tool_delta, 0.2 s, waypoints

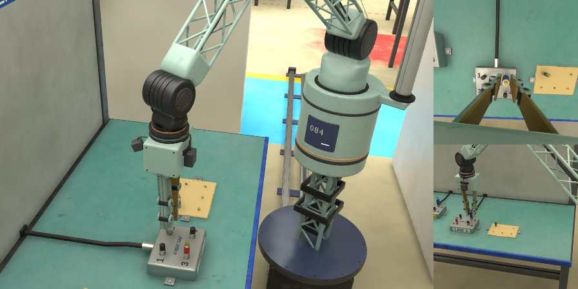R -79 793 925, 0 100 0, 25 0 97, 28. Base. Camera 1771, 3 53 85, 100 -5 0

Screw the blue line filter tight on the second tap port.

R500500500500500388500 B500500500
